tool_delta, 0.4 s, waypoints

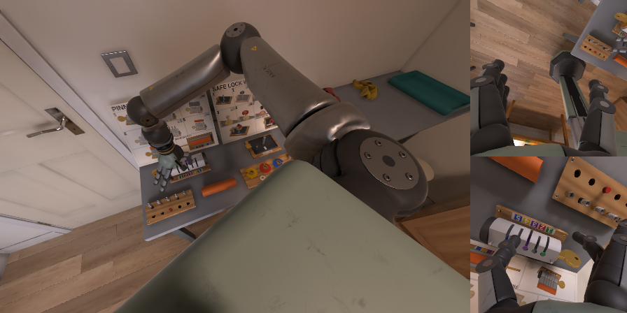R -230 577 321, 1 100 -2, -64 0 -77, 83, tips 0 -55 146, 23 101 130, 0 45 146, -23 98 133. L -504 261 16, 0 100 0, 75 0 66, 126, tips 0 76 145, 23 -74 147, 0 -74 147, -23 -74 147. Base. Head -41 56. Camera 691, 0 83 56, 100 0 0

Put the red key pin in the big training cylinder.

R527548505499499513476t500513494i500502499m500488487r500505495 L500500500500500500500
